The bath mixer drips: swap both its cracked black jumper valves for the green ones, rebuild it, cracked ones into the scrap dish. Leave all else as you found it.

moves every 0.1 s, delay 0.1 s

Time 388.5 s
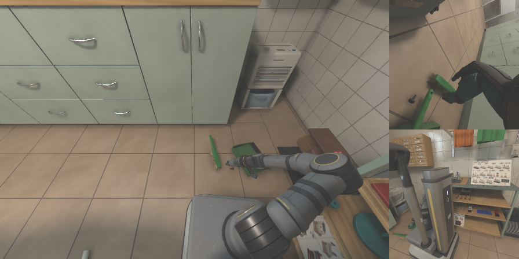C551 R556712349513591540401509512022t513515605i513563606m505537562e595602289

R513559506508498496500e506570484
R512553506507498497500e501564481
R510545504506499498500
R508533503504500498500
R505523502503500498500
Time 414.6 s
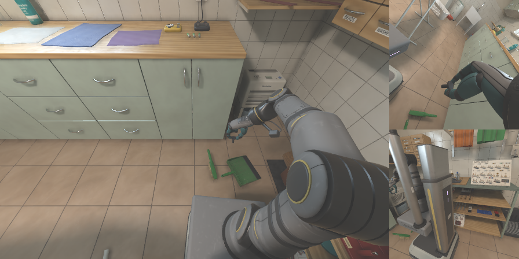C551 R537620336500600500402500518009t513525604i513554605m505538552e540551263

R500476501e500475500
R500475501e500475500
R501474500e500475499
R501475500e500475500
R501476500e500475500
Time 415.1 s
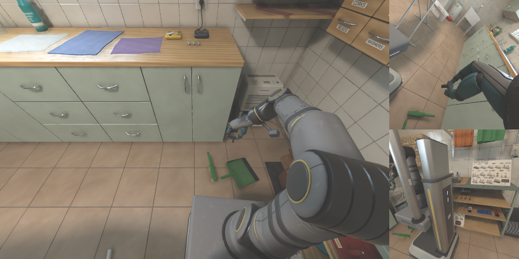C551 R537620336500600500402500518009t513525604i513554605m505538552e540551263

R500475500e499475500
R500474500e500475499
R500475501e500475500
R500476501e500475500
R501475501e500475500
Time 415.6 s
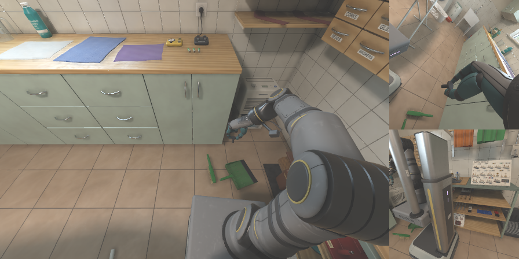C551 R537620336500600500402500518009t513525604i513554605m505538552e540551263

R500474500e500475499
R501475500e500475500
R500476500e500475500
R501477500e500475500
R500478500e500475501
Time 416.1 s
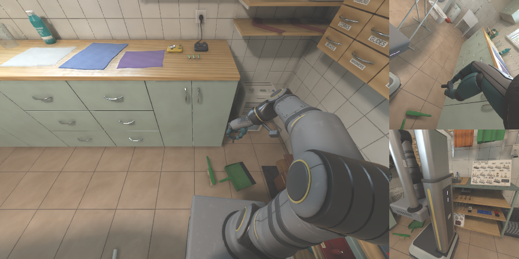C551 R537620336500600500402500518009t513525604i513554605m505538552e540551263

R501481501e501476502
R501486501e501481501
R500490501e501488500
R500494500e500494499
hold
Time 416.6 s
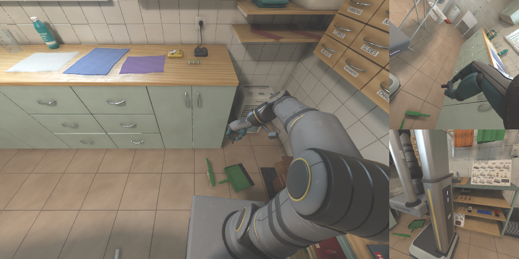C551 R537622336500600500402500518009t513525604i513554605m505538552e541550264

hold
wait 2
B499499496
B497499490
B495498483
B493497475
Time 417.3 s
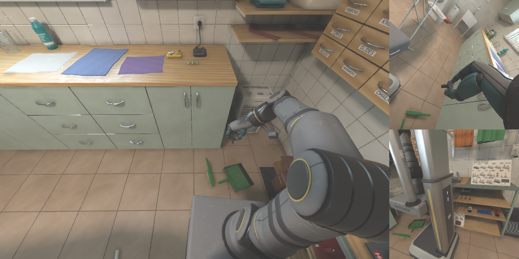C551 R537622335500600500402500518009t513525604i513554605m505538552e540550264

B491495468
B489494461
B487494454
B485494448
B483493442
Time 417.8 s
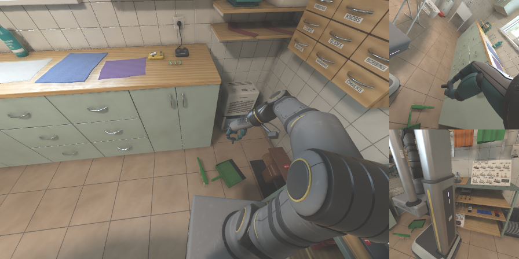C551 R537622336500600500402500518009t513525604i513554605m505538552e540550264

B481492436
B480491431
B479491427
B477490423
B476490419
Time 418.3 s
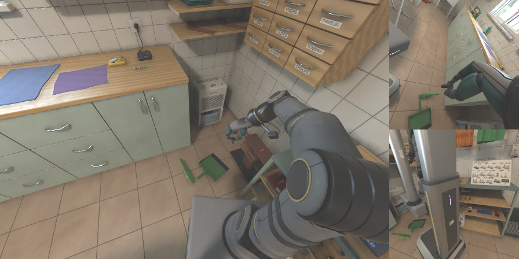C551 R537622336500600500402500518009t513525604i513554605m505538552e540550264

B476490417
B475490415
B474489413
B474489412
B475490412
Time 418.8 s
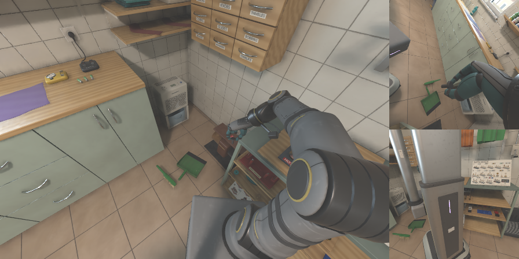C551 R537622336500600500402500518009t513525604i513554605m505538552e541550264

B475490412
B474490413
B475489415
B476490418
B477490421
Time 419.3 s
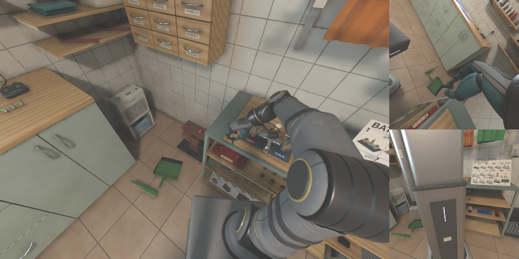C550 R537622336500600500402500518009t513525604i513554605m505538552e541550264

B478491424
B479491428
B480492433
B482492438
B484493444
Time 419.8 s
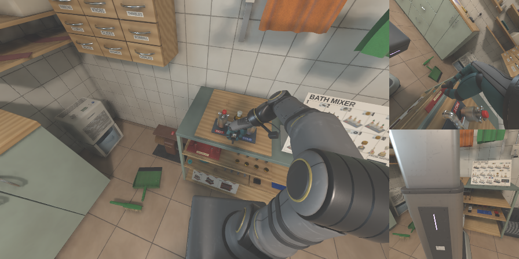C551 R537622336500600500402500518009t513525604i513554605m505538552e540550264

B486493450
B488494457
B489495463
B491496470
B494497478
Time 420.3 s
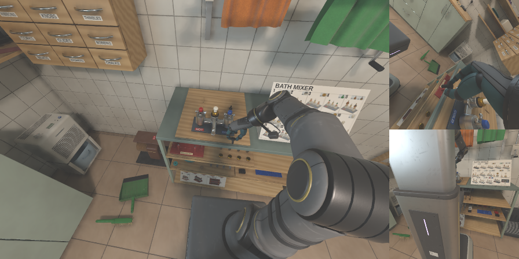C551 R537622336500600500402500518009t513525604i513554605m505538552e540550264

B496498485
hold
B500498498
B502493500
B503486500
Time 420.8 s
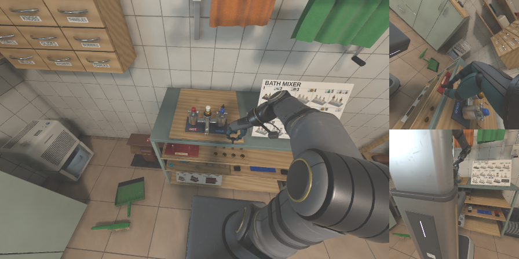C550 R537622336500600500402500518009t513525604i513554605m505538552e541550264

B505479500
B507473501
B509466501
B511460500
B512454500
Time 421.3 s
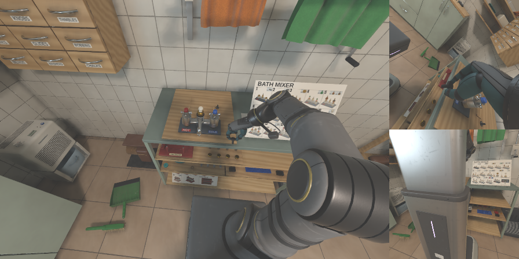C551 R537622336500600500402500518009t513525604i513554605m505538552e541550264

B513449500
B514444501
B515440501
B516437500
B517433500
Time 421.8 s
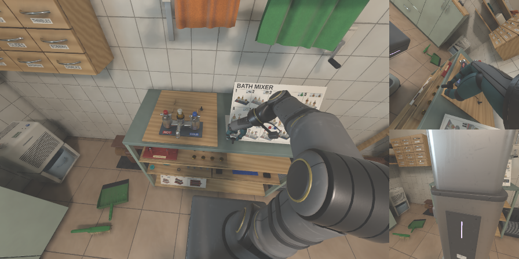C551 R537622336500600500402500518009t513525604i513554605m505538552e541550264

B518430501
B519428501
B519427500
B519427500
B519427501
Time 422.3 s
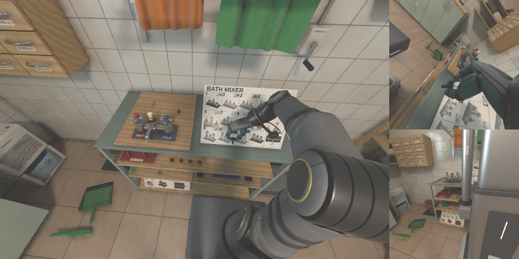C551 R537622336500600500402500518009t513525604i513554605m505538552e541550264

B519427501
B519428500
B518429500
B517432501
B517435501
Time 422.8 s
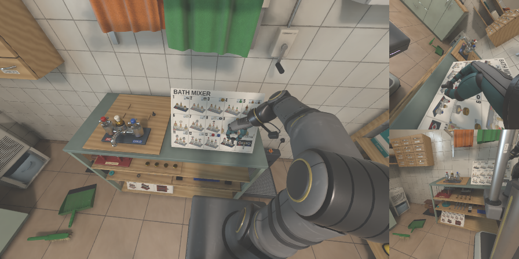C551 R537622336500600500402500518009t513525604i513554605m505538552e540550264

B516439500
B515444500
B513449501
B512453501
B510458500
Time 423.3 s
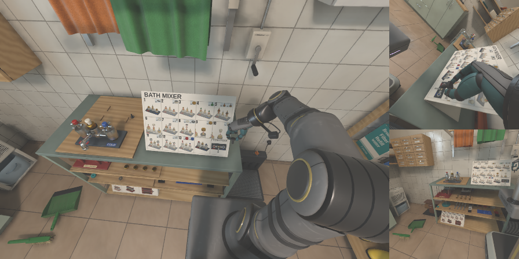C551 R537622336500600500402500518009t513525604i513554605m505538552e540550264

B509465500
B507472500
B506478500
B504484500
B503491500
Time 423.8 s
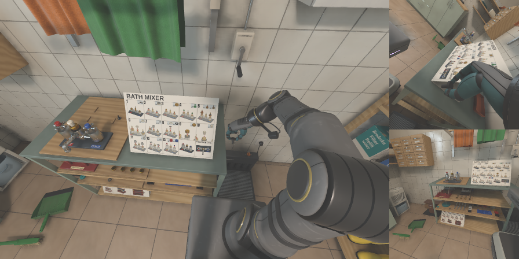C551 R537622336500600500402500518009t513525604i513554605m505538552e540550264

hold
hold
Rt502508498i502491497
hold
hold
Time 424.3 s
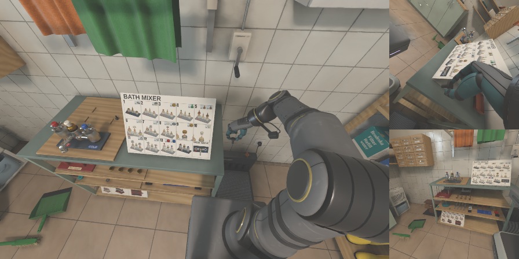C551 R537622336500600500402500518009t513525604i513554605m505538552e541550264

hold
R505500505500501501500
R512500511501502501500
R522500521502504502500
R529501530503505503500
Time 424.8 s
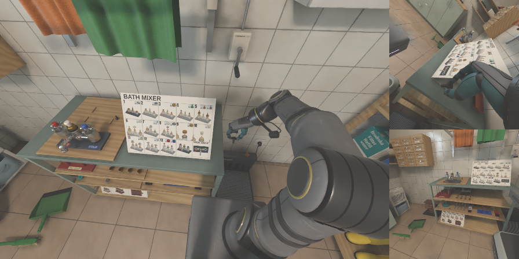C551 R538622337499600500402499519009t514524604i514554605m505538552e542550265

R535501541504507504500
R538502549505508505500
R538502554505509506500
R534503558505509506500
R529504561505510506500
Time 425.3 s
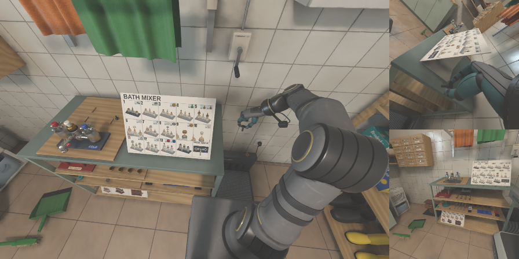C551 R553622355493600506405492529009t514524604i514554605m505538552e552555280

R522504563505510506500
R513506565505510506500
R503507566505509506500
R490509565505509506500
R479510562505509506500
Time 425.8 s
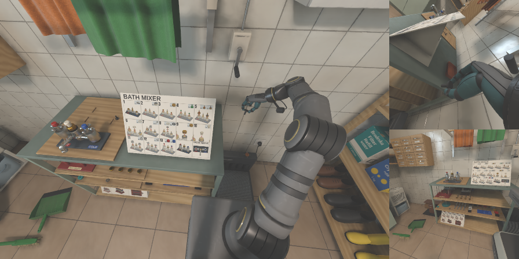C551 R562625383485598514411481541009t514524604i514554605m505538552e563570298

R467511556505509507500
R458512551504509507500
R451513544504509507500
R447514539504509507500
R443516533504509508500
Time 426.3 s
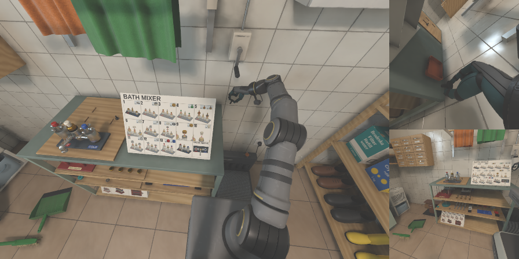C551 R548630408478595521419470551009t514524604i514554605m505538552e560586312

R441518528504509508500t499509498
R440521522504509508500
R442524518503509508500
R449526513503508507500
R459528508502506506500
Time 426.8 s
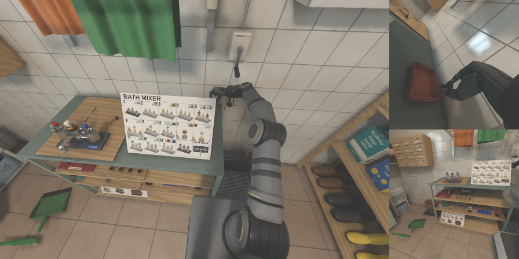C551 R522639421471591529431459560009t512524605i514554605m505538552e552592317

R474525504502504504500t502509498i500492498
R487520501501503503500
R496511500
hold
hold
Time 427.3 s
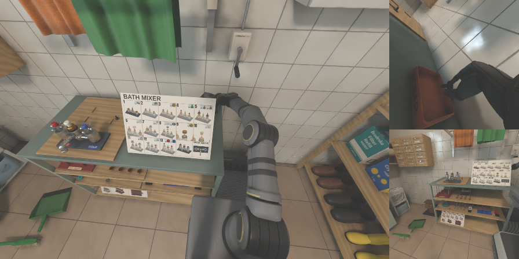C551 R511649423467588533438453563009t513525605i513554605m505538552e549596319

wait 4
R501499500
hold
hold
hold
R500503500t500507498
R500506500i501493498
R500510501t499506498i501494498m500500501
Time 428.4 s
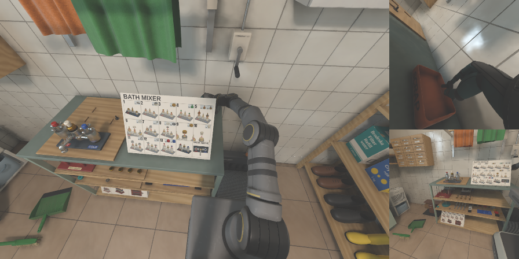C551 R511650423467588533438453563009t513524605i513554605m505538552e550596319

R500512501
R499514501t500506499i501495499
R500514500m500500501
R500511500m500500502
R501508500
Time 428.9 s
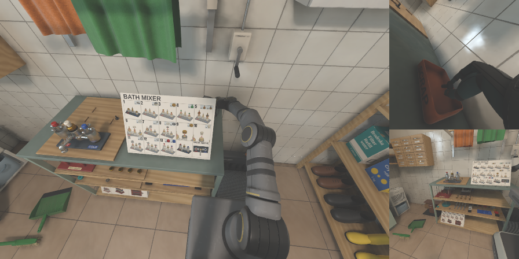C551 R511656423467588533438453563009t512524605i513555605m505538553e550600320

R500505500t501505499
hold
R500502499
hold
hold
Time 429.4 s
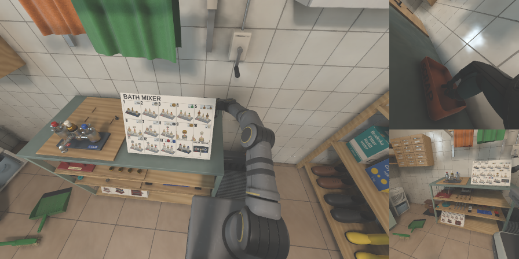C551 R510658423467588533438453563009t513524605i513555605m505538555e550601320

R501499500
hold
Rt500504499i500496499
Rt500501500i500499500
Rt500499500i500501500
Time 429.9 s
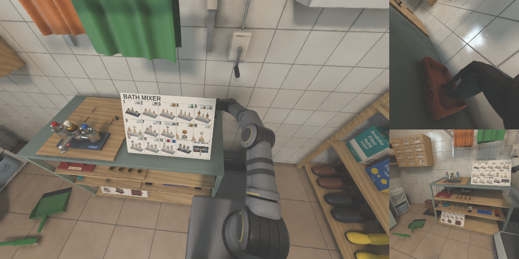C551 R511658423467588533438453563009t513524605i513555605m505538555e550601320

Rt500499500i500501500
Rt500498500i500502500
Rt500497500i500502500
Rt500497500i500503500
Rt500497500i500502500m500499503
